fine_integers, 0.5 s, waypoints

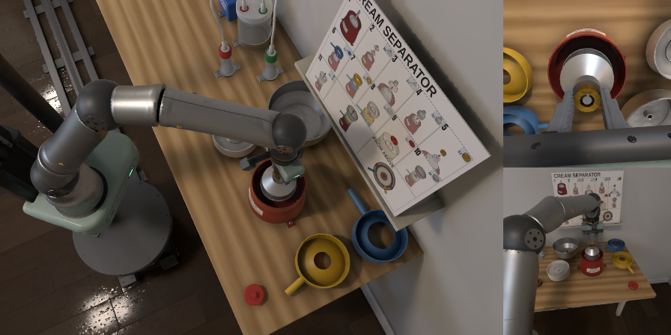R 604 166 993, 0 0 -100, -73 69 0, 31. Base. Camera 647 -172 1934, -11 33 -94, 95 31 -1
60356,16635,99323,-12404,28847,-38,3111,0,0,0

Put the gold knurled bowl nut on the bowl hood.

60466,16668,99338,4621,31089,-46,2119,-14,10,-2
